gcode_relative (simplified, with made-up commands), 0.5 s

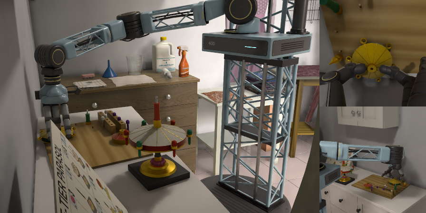R 831 -243 849, 3 -1 -100, 26 96 0, 33, tips 0 -29 158, 30 125 157, 0 27 160, -30 125 157. Base. Camera 1204 898 1283, -58 -76 -30, -79 61 -2

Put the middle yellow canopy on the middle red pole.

G91 G1 X0.0 Y0.0 Z0.0 A0.0 B0.0 C0.0 S20.9
M100 (thumb) 0.0 6.3 -0.1
M100 (middle) 0.0 -5.8 0.1
